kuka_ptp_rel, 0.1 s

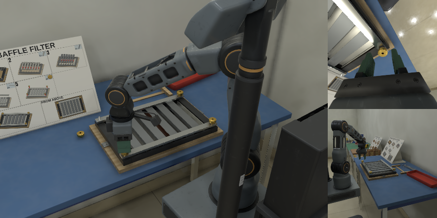R joints -44 1 119 0 60 165, 312 243 76, 0 -1 -100, -86 51 0, 44. Torso joints 394. Base. Camera -434 637 766, 67 -49 -56, -58 -81 1

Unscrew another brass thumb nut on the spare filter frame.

PTP_REL {A1 -0.01, A2 0.00, A3 0.08, A4 0.00, A5 -0.09, A6 0.01}
